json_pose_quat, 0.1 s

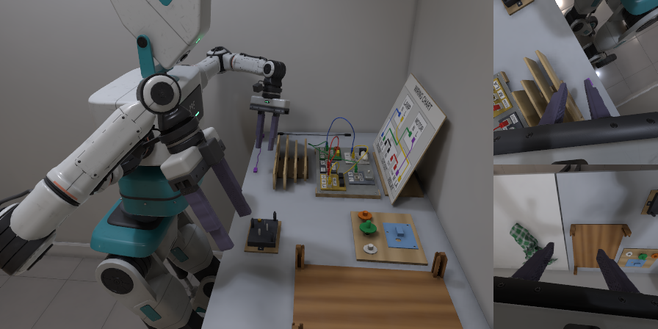R 344 -395 277, 43 -5 -90, 13 99 0, 89. L 293 286 104, -11 -32 -94, -95 32 0, 36. Base. Camera 489 -945 699, -18 86 -47, 98 18 -5
{"right": {"position": [0.344, -0.395, 0.277], "rotation": [0.220, 0.061, 0.973, -0.014], "gripper": 0.089}, "left": {"position": [0.293, 0.286, 0.104], "rotation": [0.140, 0.574, -0.800, 0.102], "gripper": 0.036}, "base": [0.000, 0.000, 0.000]}

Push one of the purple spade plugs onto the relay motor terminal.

{"right": {"position": [0.343, -0.396, 0.277], "rotation": [0.220, 0.061, 0.973, -0.015]}, "left": {"position": [0.278, 0.296, 0.095], "rotation": [0.178, 0.616, -0.755, 0.140]}}
